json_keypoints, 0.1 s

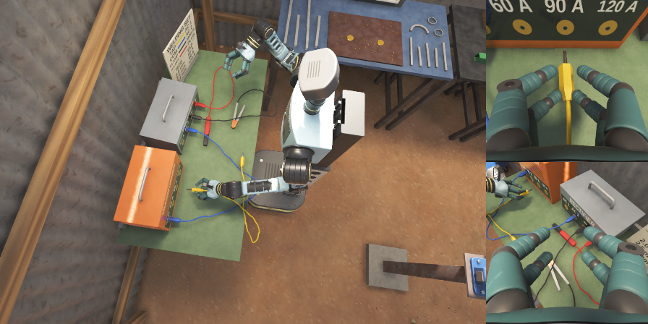R 386 -206 1156, 51 61 -60, 77 -64 0, 40, tips 19 -28 131, 19 28 131, -19 28 131, -19 -28 131. L 463 293 878, 77 -1 -64, -1 -100 0, 23, tips 19 19 131, 19 -20 131, -19 -14 130, -19 14 130. Base. Camera 278 550 2204, 0 -31 -95, -99 -14 5
{"right": {"points": [325.2, -279.4, 1228.4, 363.5, -186.5, 1156.3, 409.4, -224.8, 1156.1], "thumb": [18.6, -27.9, 130.9], "index": [18.6, 28.0, 131.1], "middle": [-18.6, 27.6, 131.1], "ring": [-18.6, -28.1, 131.0]}, "left": {"points": [371.2, 293.8, 955.5, 462.9, 271.6, 878.3, 463.1, 314.4, 878.2], "thumb": [18.6, 19.5, 131.0], "index": [18.6, -19.6, 130.6], "middle": [-18.6, -13.5, 130.2], "ring": [-18.6, 14.0, 130.0]}, "base": [0.0, 0.0, 0.000]}

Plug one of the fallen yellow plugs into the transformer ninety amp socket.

{"right": {"points": [325.3, -279.4, 1228.4, 363.5, -186.5, 1156.2, 409.5, -224.9, 1156.1], "thumb": [18.6, -28.0, 130.9], "index": [18.6, 28.2, 131.1], "middle": [-18.6, 27.8, 131.1], "ring": [-18.6, -28.3, 131.0]}, "left": {"points": [383.4, 298.7, 955.2, 475.7, 274.0, 879.6, 477.2, 316.6, 879.5], "thumb": [18.6, 19.2, 131.1], "index": [18.6, -19.8, 130.7], "middle": [-18.6, 8.9, 118.7], "ring": [-18.6, -8.2, 118.7]}, "base": [-0.1, -0.1, 0.000]}
